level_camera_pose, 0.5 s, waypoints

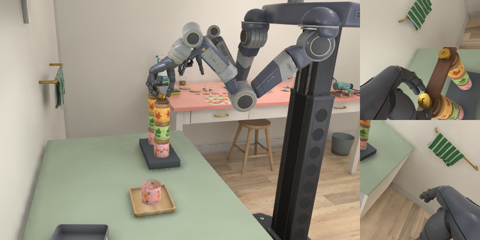R 71 286 1624, 0 100 0, -96 0 -28, 96, tips 15 -12 123, 23 106 124, 6 106 125, -10 40 66, -22 39 60. L -57 266 1092, 0 100 -1, 93 -1 -37, 34, tips 14 -22 124, 24 -71 126, 7 -71 125, -10 -41 61, -21 -39 57. Base. Camera 1344, 1 32 95, 100 -3 0
R518572656500600500404500472096t500500500i500500500m500500500r500500500l500500500 L486567523500600499593499463034t500500500i500500500m500500500r500500500l500500500 B500500500

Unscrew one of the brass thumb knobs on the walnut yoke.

L486567523500600500516500401009t501493500i500509500m500508500r500501505l500500503
